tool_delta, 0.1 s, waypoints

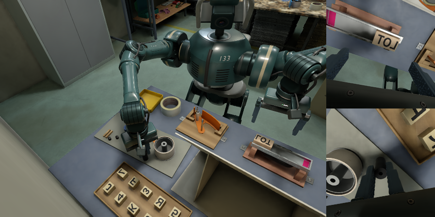R -116 611 399, 0 100 1, -91 1 -42, 21. L 319 504 413, 0 100 0, -87 0 49, 110. Base. Camera 1513, -5 70 71, 100 7 0

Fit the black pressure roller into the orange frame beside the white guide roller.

R497490447500500499494 L500500500 B501500500
